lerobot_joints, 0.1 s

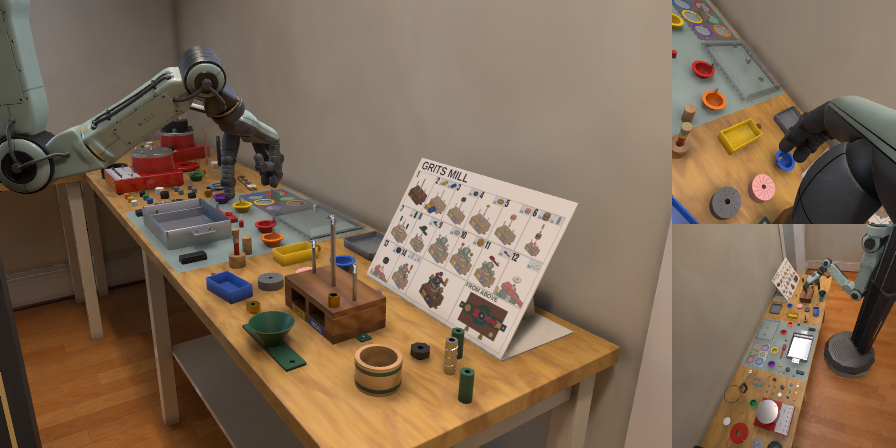R joints 60 -4 126 28 -96 -41, 363 -280 1028, 0 0 -100, 98 -17 0, 97, tips 20 -2 148, 31 114 150, 8 115 150, -14 48 80. Torso joints 802. Base. Camera -567 -904 1327, 86 40 -33, 42 -91 0
{"j1.pos": 60.3, "j2.pos": -3.7, "j3.pos": 126.0, "j4.pos": 27.8, "j5.pos": -95.9, "j6.pos": -40.8, "grip.pos": 84, "thumb_x.pos": 19.6, "thumb_y.pos": -1.9, "thumb_z.pos": 148.4, "index_x.pos": 31.2, "index_y.pos": 114.0, "index_z.pos": 149.6, "middle_x.pos": 8.3, "middle_y.pos": 114.6, "middle_z.pos": 149.9, "ring_x.pos": -13.8, "ring_y.pos": 48.5, "ring_z.pos": 80.0, "t1.pos": 801.7, "forward.pos": 0.0, "left.pos": 0.0, "turn_left.pos": 0.0}

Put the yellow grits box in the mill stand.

{"j1.pos": 60.4, "j2.pos": -3.8, "j3.pos": 126.1, "j4.pos": 27.8, "j5.pos": -95.9, "j6.pos": -40.9, "grip.pos": 84, "thumb_x.pos": 19.7, "thumb_y.pos": -2.0, "thumb_z.pos": 148.3, "index_x.pos": 31.2, "index_y.pos": 114.1, "index_z.pos": 149.6, "middle_x.pos": 8.2, "middle_y.pos": 114.8, "middle_z.pos": 149.9, "ring_x.pos": -13.8, "ring_y.pos": 47.9, "ring_z.pos": 79.4, "t1.pos": 801.7, "forward.pos": 6.6, "left.pos": -0.1, "turn_left.pos": -1.5}
